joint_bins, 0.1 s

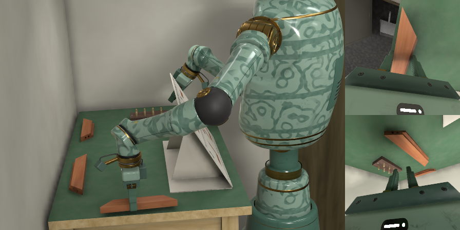R joints 13 1 -19 120 32 -118 54, 463 -149 130, 57 0 -82, -3 100 -3, 22. L joints 12 73 -33 95 93 -80 -114, 343 491 22, 0 -1 -100, 47 -88 1, 44. Torso joints 427. Base. Camera -298 1722 765, 36 -87 -33, -93 -36 -5

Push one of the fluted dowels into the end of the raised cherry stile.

136 138 121 121 133 131 110 51 140 127 128 131 135 112 132 79 128 128 128 128
